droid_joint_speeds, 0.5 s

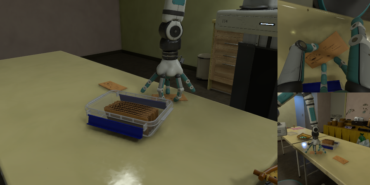R joints 7 43 128 1 9 -71, 430 -46 15, 0 0 -100, 46 89 0, 62, tips 0 -37 146, 103 -34 138, 23 33 147, -23 33 147, -104 -34 136. Torso joints 712. Camera 875 628 357, -39 -84 -38, -90 43 -3

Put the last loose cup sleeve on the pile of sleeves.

[0.01, -0.08, 0.03, 0.00, 0.05, 0.02, 0.71, 0.000, 0.000, 0.000, -0.011, 0.003, 0.005, 0.000, 0.000, 0.000, 0.000, 0.000, 0.000, 0.003, 0.001, 0.002, 0.000]
